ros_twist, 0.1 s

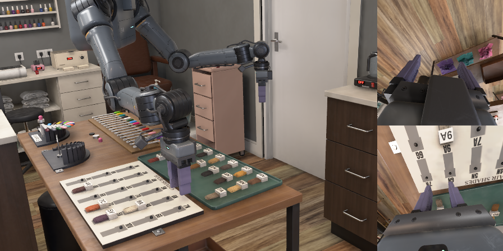R 389 -711 55, 0 0 -100, -60 80 0, 41. L 613 183 55, 0 0 -100, 0 -100 0, 94. Base. Camera 573 -1651 511, -15 94 -30, 99 14 -7

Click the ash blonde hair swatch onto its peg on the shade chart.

right_twist: {linear: {x: 0.177, y: 0.086, z: -0.004}, angular: {x: 0.00, y: 0.00, z: 0.00}}
right_gripper: {position: 0.041}
left_twist: {linear: {x: 0.000, y: 0.000, z: 0.000}, angular: {x: 0.00, y: 0.00, z: 0.00}}
left_gripper: {position: 0.094}
cmd_vel: {linear: {x: 0.000, y: 0.000}, angular: {z: 0.00}}
